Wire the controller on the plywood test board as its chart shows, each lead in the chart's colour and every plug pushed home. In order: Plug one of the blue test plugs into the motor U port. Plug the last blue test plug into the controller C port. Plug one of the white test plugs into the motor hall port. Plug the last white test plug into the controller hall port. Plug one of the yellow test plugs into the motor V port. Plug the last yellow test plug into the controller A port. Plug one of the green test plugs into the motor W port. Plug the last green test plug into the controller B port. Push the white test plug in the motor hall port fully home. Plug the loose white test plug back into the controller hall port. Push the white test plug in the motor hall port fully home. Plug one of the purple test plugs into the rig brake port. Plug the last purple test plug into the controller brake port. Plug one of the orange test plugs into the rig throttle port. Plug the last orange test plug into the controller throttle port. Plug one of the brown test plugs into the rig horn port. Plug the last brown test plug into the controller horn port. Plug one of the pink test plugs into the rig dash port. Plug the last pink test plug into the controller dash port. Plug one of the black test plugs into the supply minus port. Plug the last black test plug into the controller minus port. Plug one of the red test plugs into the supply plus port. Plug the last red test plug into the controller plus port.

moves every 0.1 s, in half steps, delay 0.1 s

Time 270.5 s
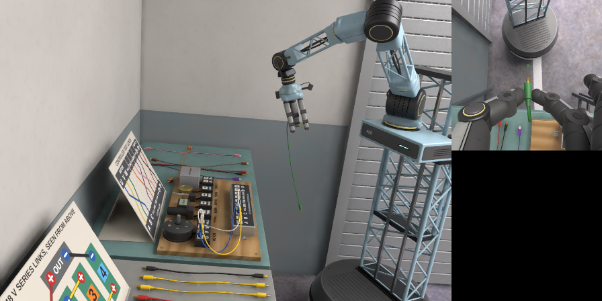C519 R591620720531595501501501400006t500486675i530594676m500515678r470594676e639505640

R498502451
R499502422
R498502402499500502500
R495504382
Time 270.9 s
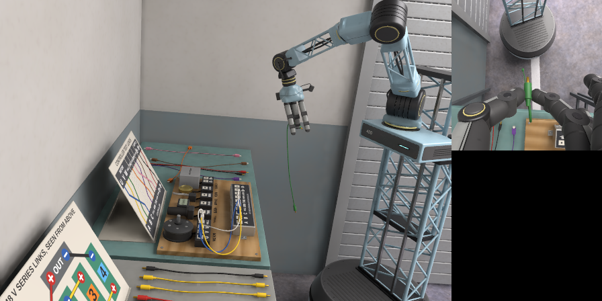C519 R590621711531595501501501400006t500486675i530594676m500515678r470594676e644506636

R497504371
R495504365
R495504365498500500500
R495504365
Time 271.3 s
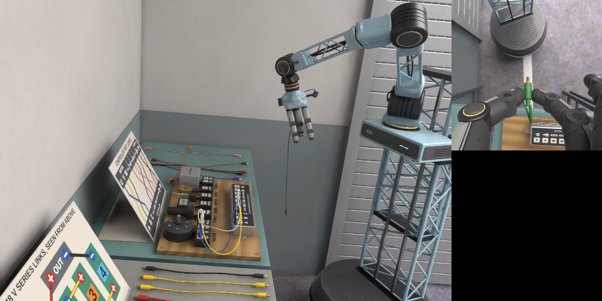C519 R589621684530596501501501400006t500486675i530594676m500515678r470594676e657508624

R497504365497502503500
R495504365
R496504367
R495506365498500500500
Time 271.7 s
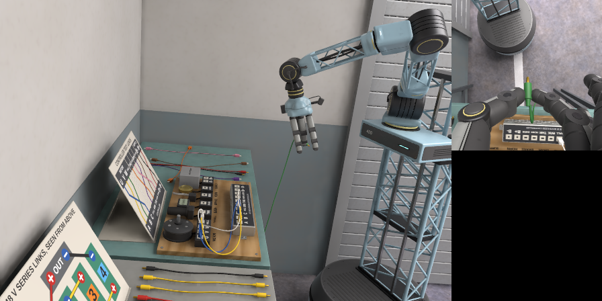C519 R588622658528596501500501400006t500486675i530594676m500515678r470594676e669511616

R495506365
R495504365497500503500
R493504366
R488506367497496505500m500462478
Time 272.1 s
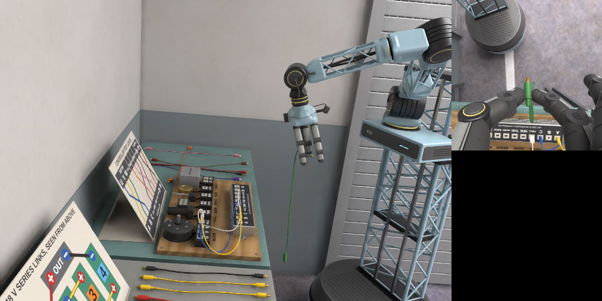C519 R587623626527596501501501400006t500486675i530594676m500515678r470594676e676517609

R478510371496488507500
R461516392493474512500
R443520419490462519500
R434522450489456521500
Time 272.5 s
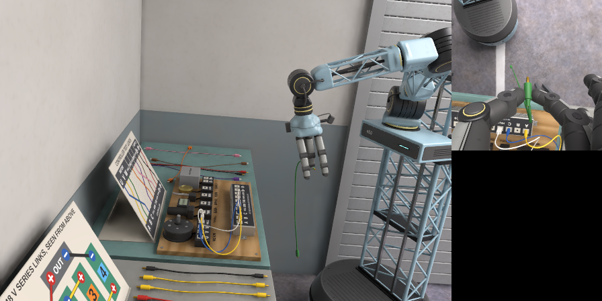C519 R582626599522598502511500401006t500486675i530594676m500515678r470594676e678524604

R434520473487454524500
R432520484487454524500
R429522489487456524500
R415528490486456526500
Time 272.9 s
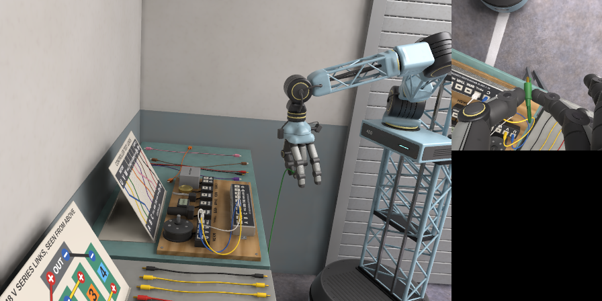C519 R568630590507600500543497410006t500486675i530594676m500515678r470594676e674527603

R403534493481458530500
R388540499474466529500
R377546504470472528500
R370548506468478529500
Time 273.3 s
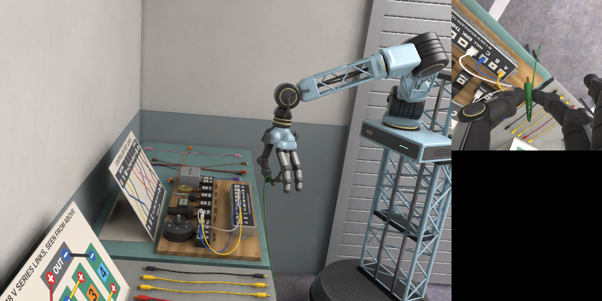C519 R548638588491599486568496427006t500486675i530594676m500515678r470594676e663529606

R370548508467482527500
R374548509467484525500
R375550511465484525500
R377552510465484525500
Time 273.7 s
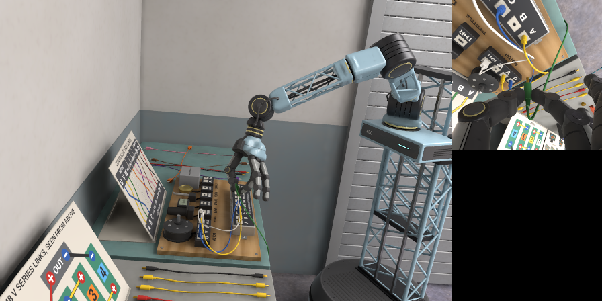C519 R521649587478590463579494439006t500486675i530594676m500515678r470594676e640533616

R381556511467484525500
R412566510476490518500
R449574509484494512500e442572525
R481566505e469554510
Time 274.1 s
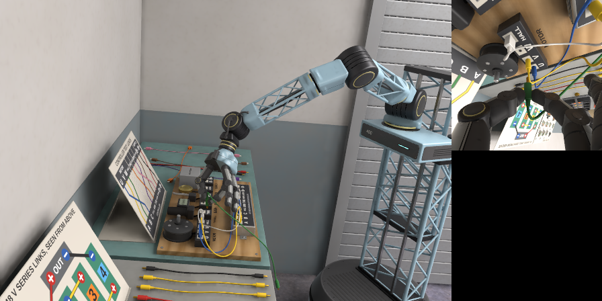C519 R498661588471577443586495449006t500486675i530594676m500515678r470594676e617547628

R493552504
R495528505
hold
Rt500520491
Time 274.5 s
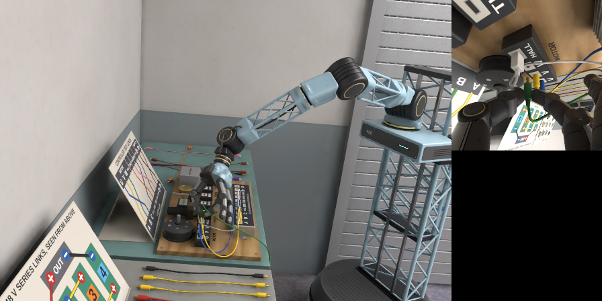C519 R496672588470574440587496451006t500486675i530594676m500515678r470594676e613556629

hold
hold
R500506502
R502514501
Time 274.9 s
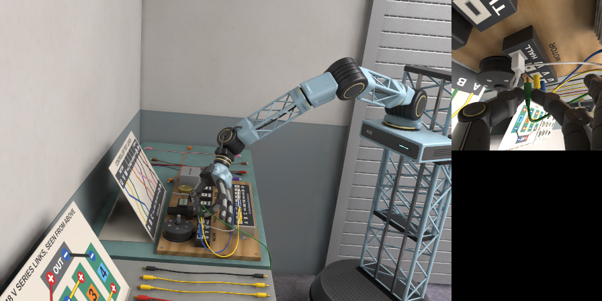C519 R496672588469574440587496450006t500486675i530594676m500515678r470594676e613556629

R502520501498500500500
R502518501
R500514502t500523489m500465481
R500512500
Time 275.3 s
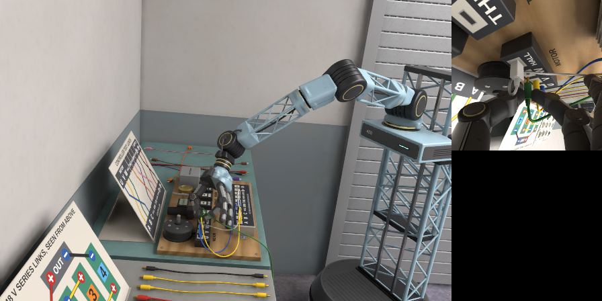C519 R496676588469573439587496451006t500486675i530594676m500515678r470594676e612558629

R500512500
R500510500
hold
R500506502
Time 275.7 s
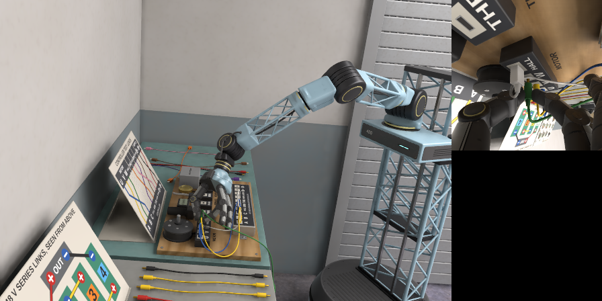C519 R496678588469573439587496451006t500486675i530594676m500515678r470594676e611559629

hold
hold
hold
hold
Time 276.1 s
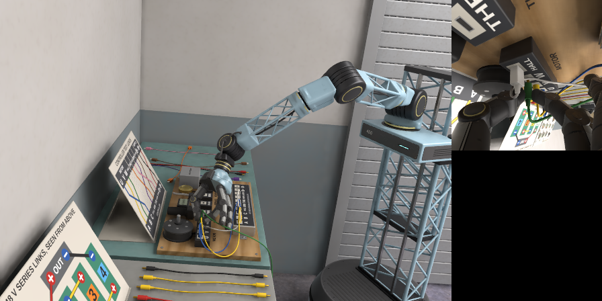C519 R496678588469573439587496451006t500486675i530594676m500515678r470594676e611559629

hold
hold
hold
R500512500
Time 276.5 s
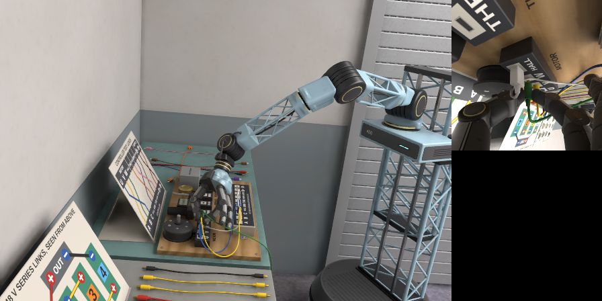C519 R496678588469573439587496451006t500486675i530594676m500515678r470594676e611559629

R500518500
R500524502
R500524502
R500526502
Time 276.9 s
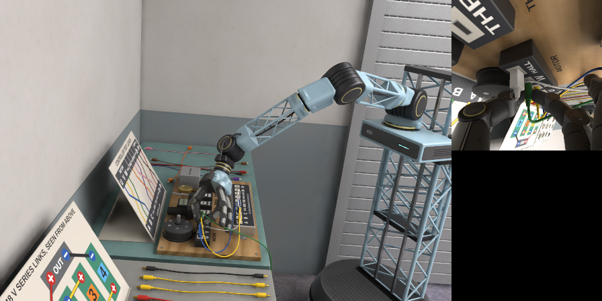C519 R496679588469573439587496451006t500487675i530594676m500516678r470594676e611560629

R500528502
hold
hold
hold
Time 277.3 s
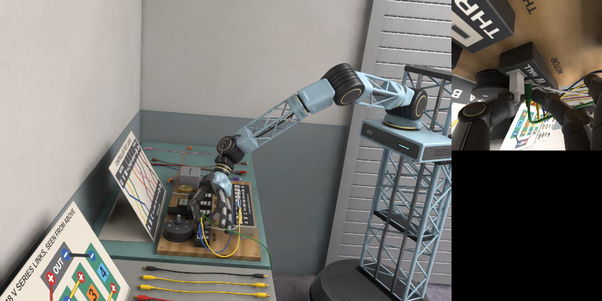C519 R496680588469573439587496451005t500487675i530594676m500516678r470594676e610561629

R502510501
R502500501
R500496502
R500494502
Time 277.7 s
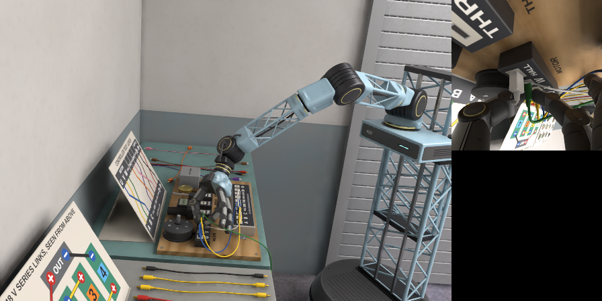C519 R496680588469573439587495451006t500487675i530594676m500516678r470594676e611561629

R500494502
R500494502
hold
hold
R500502502
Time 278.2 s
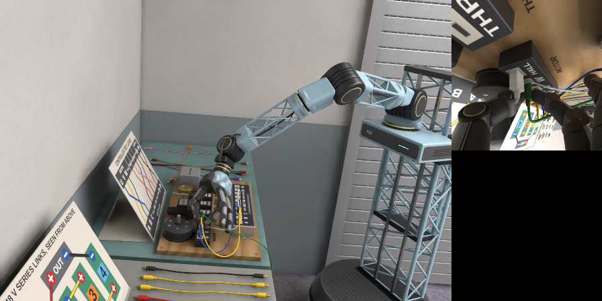C519 R496680588470574439587495451006t500486675i530594676m500515678r470594676e611560629

R500508502
R500514502
R500518502
R500520502
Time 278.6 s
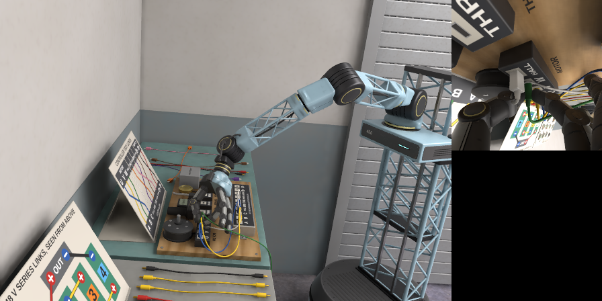C519 R496680588469573439587496451006t500486675i530594676m500516678r470594676e611561630

hold
hold
R502510501
R502500501
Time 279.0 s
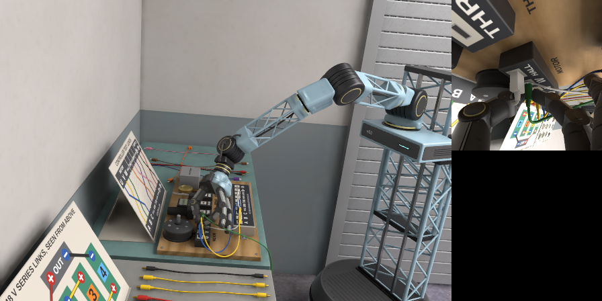C519 R496680588469573439587496451006t500487675i530594676m500516678r470594676e610561630

R500488502
R500476502
R500470502
R500474502
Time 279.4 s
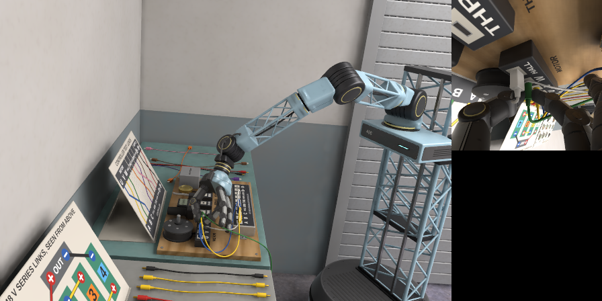C519 R496678588470573439587495451006t500486675i530594676m500515678r470594676e611559630

R500492500
hold
hold
hold
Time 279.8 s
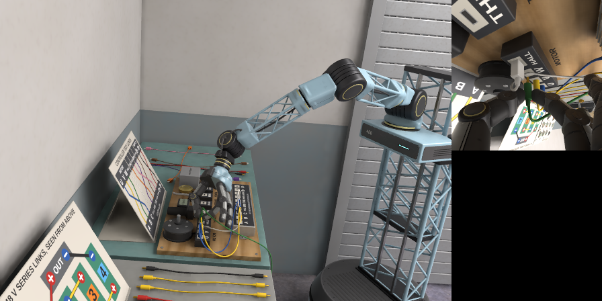C519 R496675588469573439587495451006t500486675i530594676m500515678r470594676e612557630

hold
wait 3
R503500495498500500500
R503502489
R504506491498500500500
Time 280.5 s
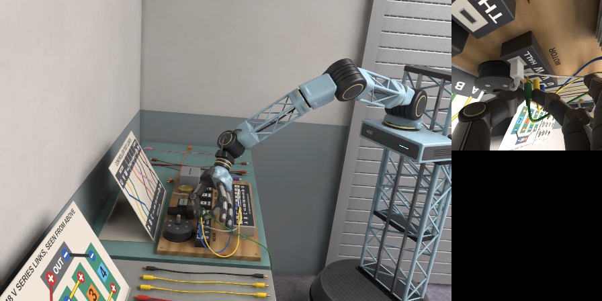C519 R496675588469573439587495451006t500486675i530594676m500515678r470594676e612557630

R501510496
R500508502
R500504502
R505502505
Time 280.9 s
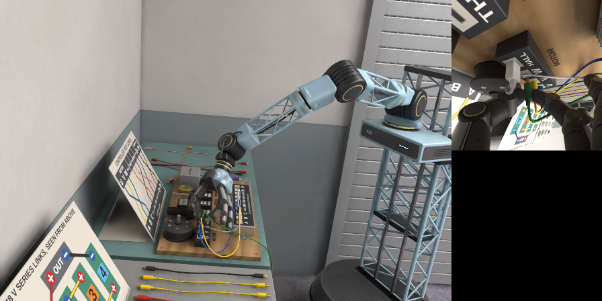C519 R496677587469573438587495451006t500486675i530594676m500515678r470594676e612558629

R508500508
R509498512
R512498514
R511500512
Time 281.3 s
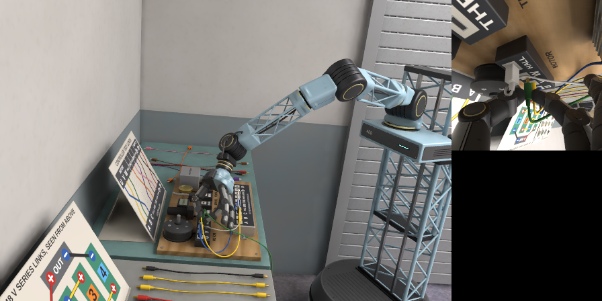C519 R498677588469572438587495451006t500486675i530594676m500515678r470594676e612557629

R509502510
hold
hold
R496500499
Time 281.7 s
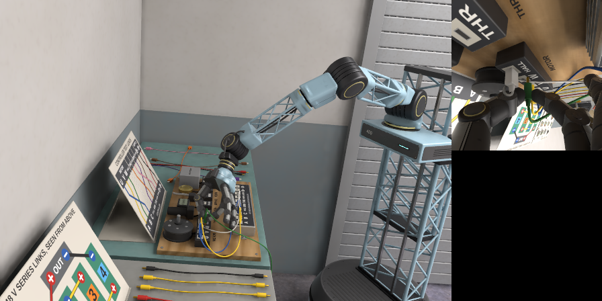C519 R499677590469572438587495451006t500486675i530594676m500515678r470594676e612555629

R488498495
R486496493
R485492491
R490492494
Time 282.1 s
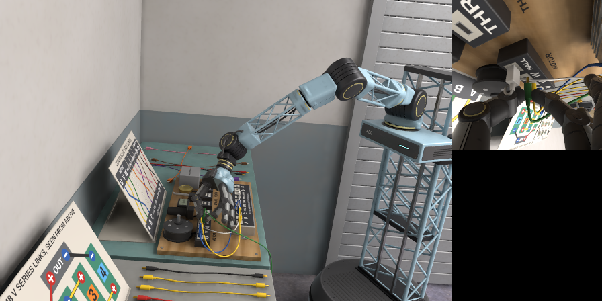C519 R498676589469573438587495451006t500486675i530594676m500515678r470594676e612557630

R496494499
hold
hold
hold
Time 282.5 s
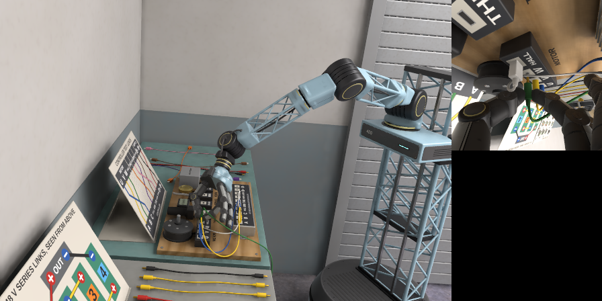C519 R496675588469573438587495451006t500486675i530594676m500515678r470594676e611557630

hold
hold
R504504499498502500500
R508508498
R506508499
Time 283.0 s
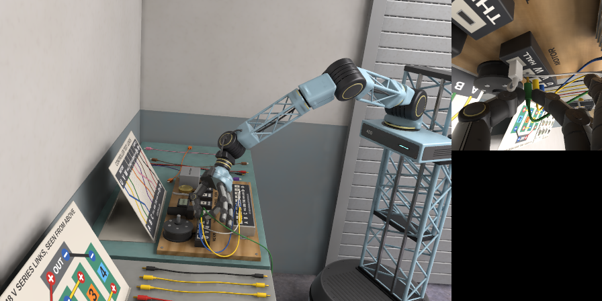C519 R496676588469572438587495450006t500486675i530594676m500515678r470594676e611557630

R500506500
R495504497
R492500492
R491498488
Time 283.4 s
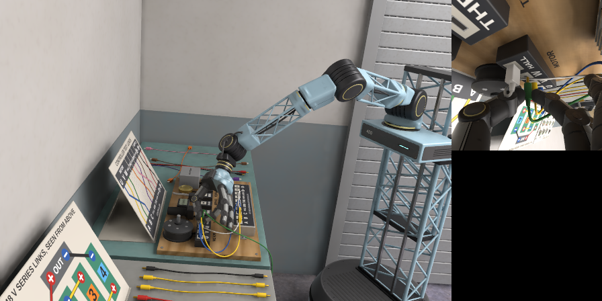C519 R497677588468572438586495450006t500486675i530594676m500515678r470594676e611558630

R489500490
R495502495
hold
R503496503
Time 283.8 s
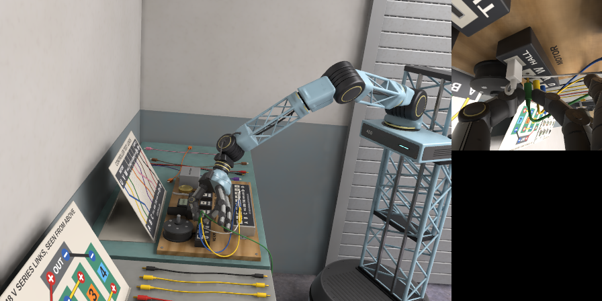C519 R495677586468572438586495450006t500486675i530594676m500515678r470594676e611559630

R505494511
R505494513
R505494513
hold
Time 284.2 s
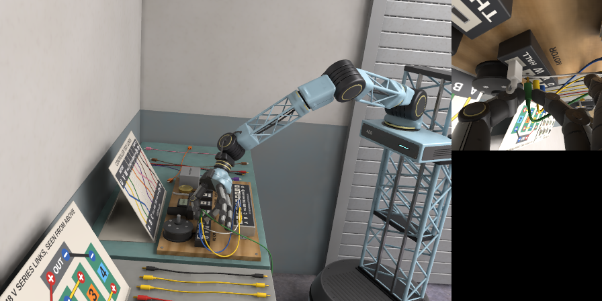C519 R496676587468572438586495450006t500486675i530594676m500515678r470594676e611558630

hold
hold
R500502502502500500500
R501504504504500499500
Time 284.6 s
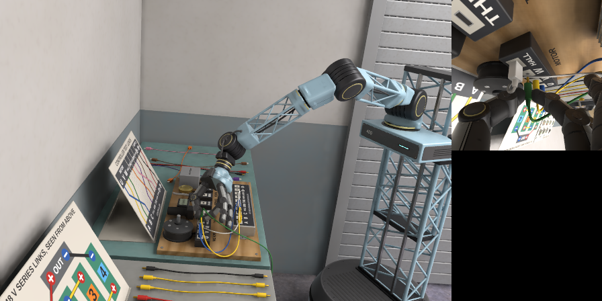C519 R496676588468572438586495450006t500486675i530594676m500515678r470594676e611557630

R500506502
R500508500
R500510500
R500508500
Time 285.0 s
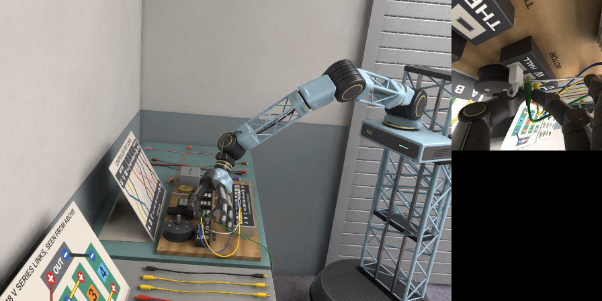C519 R496677589469573439586495450006t500486675i530594676m500515678r470594676e611558630

R500506500
hold
hold
R500510502
R500518502
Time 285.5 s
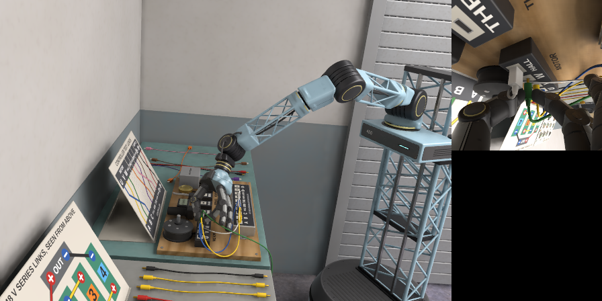C519 R496678588469573439586495450006t500486675i530594676m500516678r470594676e611558630

R500522502e499520494
R500524500
R500526500
R500526502
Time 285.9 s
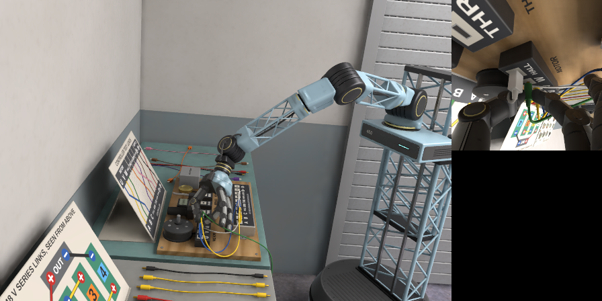C519 R496680588469573439587496450006t500487675i530594676m500516678r470594676e611561629

R500522502
hold
hold
R500508502
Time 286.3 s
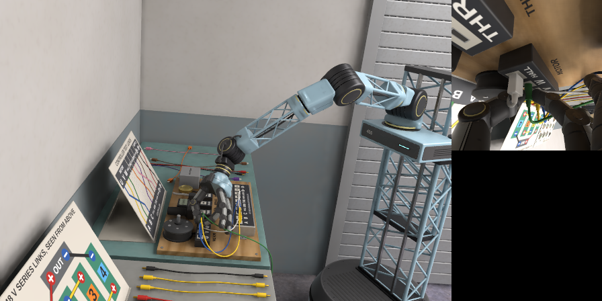C519 R496681588469573439587496450006t500487675i530594676m500516678r470594676e611561629

R500500502
R500496502
R500494502
R500494502
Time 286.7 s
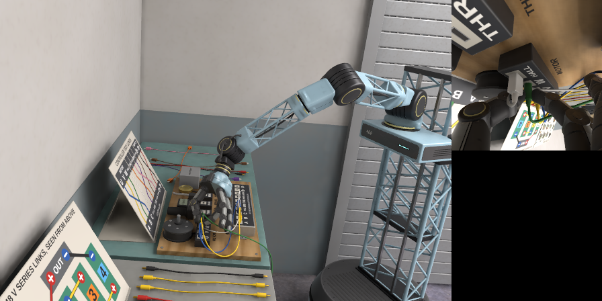C519 R496680588469573439587495450006t500487675i530594676m500516678r470594676e611561629

hold
R500494502
hold
Rt500522489r500501500
R500496502t500515493i500508496m500473487r500508497
R500498502t500501498i500517491m500491495r500519490
Rt500491500i500522487m500505499r500522487
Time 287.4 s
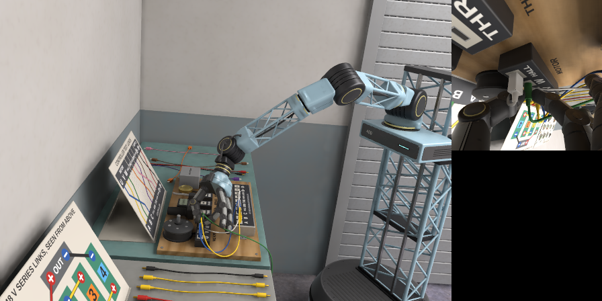C519 R496680588469573439586495450006t500486675i530598675m500516678r470599674e611561629

Rt500489501i500522485m500507500r500519487
Rt500489501i500515488m500507500r500514489
R503500503t500491501i500509492
R503498505t500496500m500501500
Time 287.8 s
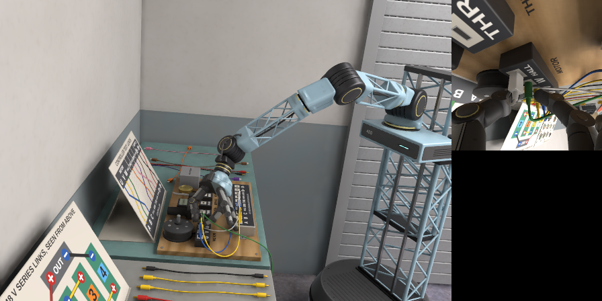C519 R496680589469573439586495450023t500476676i530622659m500522678r470621660e611560629

R504490509t500501500
R509478518m500499500r500501499
R517464529
R527440534
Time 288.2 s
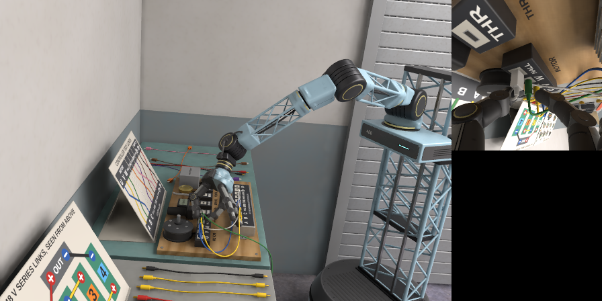C519 R498677592469573439586495450025t500474676i530624657m500523678r470624657e612557629

R542418535
R567412520503506497500t500502499i500501500
R593422502506514492500
R615456482511524487500t500501500
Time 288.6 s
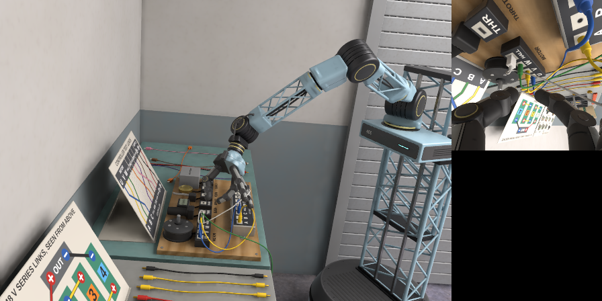C519 R509660597467574441585496447023t500476676i530625657m500522678r470625657e620540629

R628490474515532484500e619430448
R637508470517538484500i500503497
R637512472518538483500i500503497
R620512476517536485500i500503497
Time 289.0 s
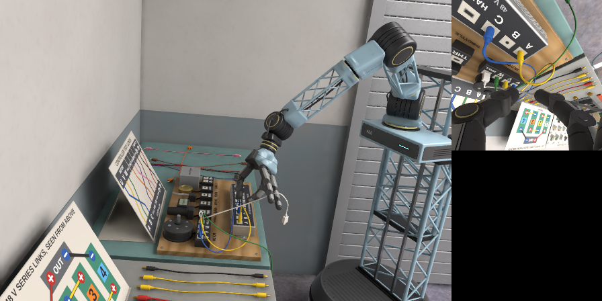C519 R536658593462582457569494428022t500476676i530623659m500522678r470625657e643523620

R604512478515532486500i500505496e579464485
R596514478514528488500i500503497e569474487
R588516482514526490500i500501499e571490478
R586520483512526491500e580508464
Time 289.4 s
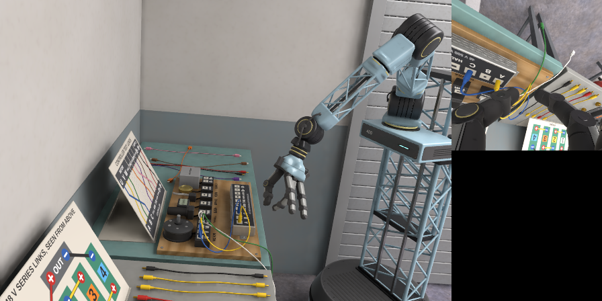C519 R558661589462589474550496414022t500476676i530625656m500522678r470625657e662515616

R578522481511524493500
R552534487506516499500
R528548495501508504500
R513554501498504507500e487522489
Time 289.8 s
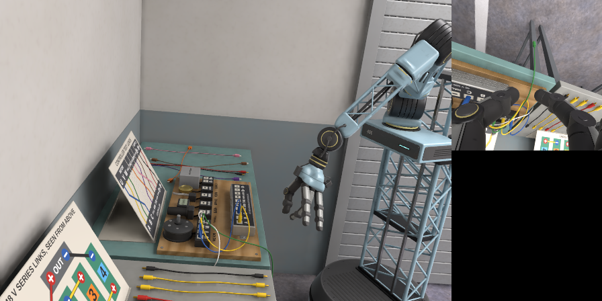C519 R572667586461591484537499407022t500476676i530625657m500522678r470625657e676518609

R515554501498504507500e515544468
R518554498498502509500e550572444
R510556498499500511500e564592435
R502558500497500511500e559600440
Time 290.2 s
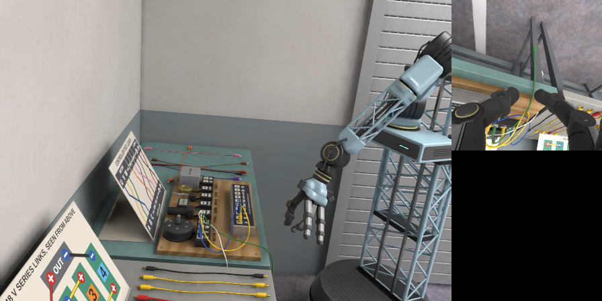C519 R575679586456588483535500406022t500476676i530625657m500522678r470625657e679527602

R500558500495500514500e553602448
R500560500495500514500e549600455
R502568500493500514500e546606460
R502578500494498516500e545616464
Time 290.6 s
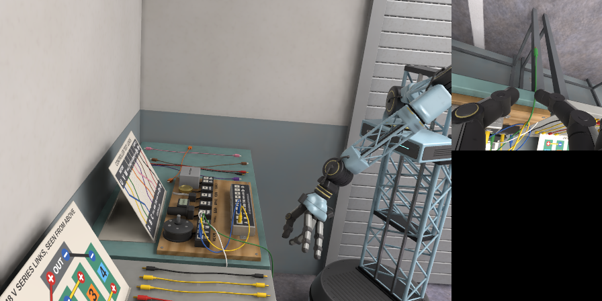C519 R575691586448584481534500406022t500476676i530625657m500522678r470625657e689547592

R500574502494498516500e540608471
R502560501495500514500e534594479
R500538502496500509500
R502516500
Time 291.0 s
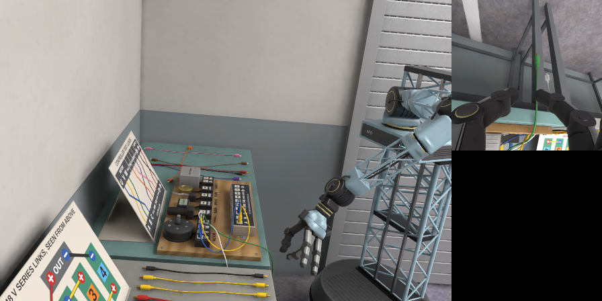C519 R574705586441577478534500406022t500476676i530625657m500522678r470625657e696568586

hold
hold
hold
hold
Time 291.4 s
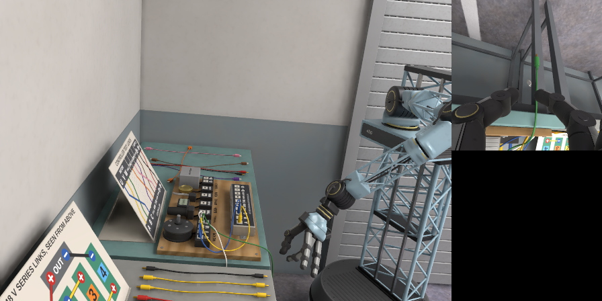C519 R575706586440577478535500406022t500476676i530625657m500522678r470625657e698572585

hold
hold
hold
hold
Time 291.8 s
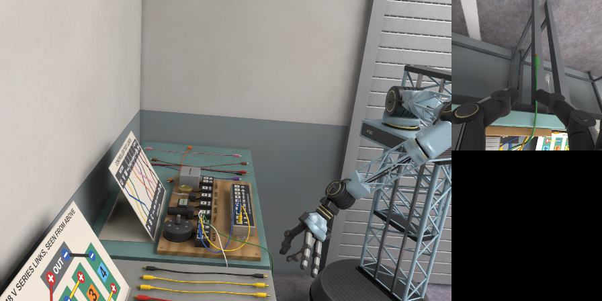C519 R575706586440577478535500406022t500476676i530625657m500522678r470625657e698572585

hold
hold
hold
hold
